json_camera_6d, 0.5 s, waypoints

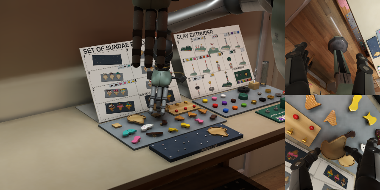R 71 37 1864, -3 93 36, -20 34 -92, 63, tips 0 -42 145, 23 94 136, 0 39 147, -23 94 137. L 14 -93 965, -3 93 36, 4 -35 93, 126, tips 0 76 145, 23 -74 147, 0 -74 147, -23 -74 147. Base. Camera 765, 4 -93 -36
{"right": {"position": [0.071, 0.037, 1.864], "rotation": [0.980, 0.095, -0.177, -0.199, 0.344, -0.917], "gripper": 0.063, "thumb": [0.000, -0.042, 0.145], "index": [0.023, 0.094, 0.136], "middle": [0.000, 0.039, 0.147], "ring": [-0.023, 0.094, 0.137]}, "left": {"position": [0.014, -0.093, 0.965], "rotation": [-0.999, -0.045, 0.026, 0.040, -0.355, 0.934], "gripper": 0.126, "thumb": [0.000, 0.076, 0.145], "index": [0.023, -0.074, 0.147], "middle": [0.000, -0.074, 0.147], "ring": [-0.023, -0.074, 0.147]}, "base": [0.000, 0.000, 0.000]}

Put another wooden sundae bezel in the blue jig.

{"right": {"position": [0.177, 0.095, 1.721], "rotation": [0.971, 0.116, -0.211, -0.238, 0.334, -0.912], "gripper": 0.048, "thumb": [0.000, -0.040, 0.145], "index": [0.023, 0.099, 0.131], "middle": [0.000, 0.036, 0.147], "ring": [-0.023, 0.098, 0.132]}, "left": {"position": [0.015, -0.093, 0.965], "rotation": [-0.999, -0.046, 0.025, 0.040, -0.355, 0.934], "gripper": 0.126, "thumb": [0.000, 0.076, 0.145], "index": [0.023, -0.074, 0.147], "middle": [0.000, -0.074, 0.147], "ring": [-0.023, -0.074, 0.147]}, "base": [0.000, 0.000, 0.000]}
